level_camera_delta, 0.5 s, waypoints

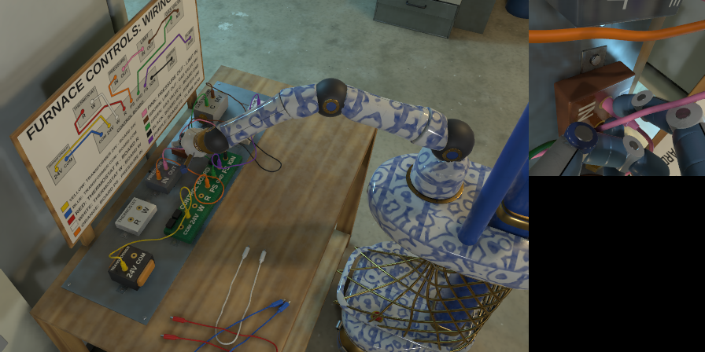R -244 1184 1098, -49 67 55, -45 -74 50, 17, tips 0 29 102, 10 -1 142, -10 3 142. Base. Camera 2071, 1 77 63, 100 -1 0

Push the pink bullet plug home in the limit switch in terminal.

R500499500500500500508t500500500i503507502m497505502 B500500500
